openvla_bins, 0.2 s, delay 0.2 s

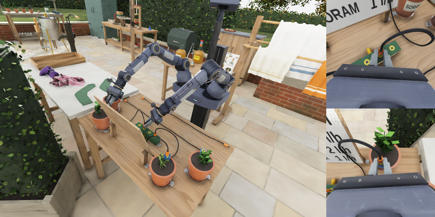R -370 -28 1017, -48 87 -9, -80 -39 45, 15. L -117 110 1015, -75 62 22, -24 -57 79, 14. Base. Camera 759, 8 -82 -57

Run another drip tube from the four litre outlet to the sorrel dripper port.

129 129 129 128 128 128 16 127 129 129 128 128 128 0 128 128 128
